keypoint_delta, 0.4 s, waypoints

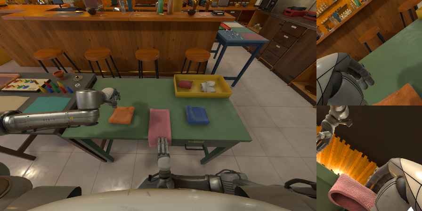R 15 632 241, -3 10 99, -1 -100 10, 50, tips 13 19 134, 25 84 136, 6 85 135, -11 84 131. L -253 482 429, 1 98 18, -1 18 -98, 42, tips 14 -22 134, 25 -79 135, 7 -80 135, -11 -80 131. Base. Head 0 50. Camera 1415, 0 77 64, 100 0 0

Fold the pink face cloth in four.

R501493498499486502500512500t501505500i500491500m500492500r500492500 L500500500500501495500499504t500500500i500499500m500501500 B500500500
